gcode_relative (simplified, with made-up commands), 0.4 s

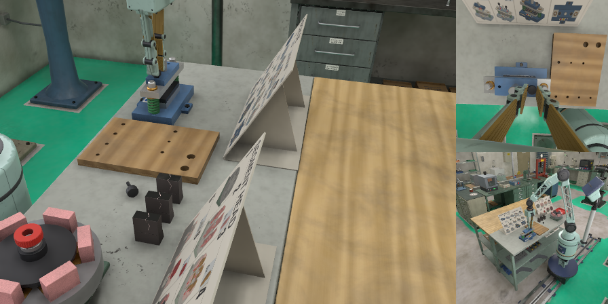R 374 -395 1010, 1 1 -100, -100 9 -1, 25. Base. Camera -727 -859 1515, 81 18 -56, 24 -97 2

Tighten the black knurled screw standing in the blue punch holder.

G91 G1 X0.3 Y-0.2 Z-0.1 A-0.3 B0.2 C-35.1 S14.9
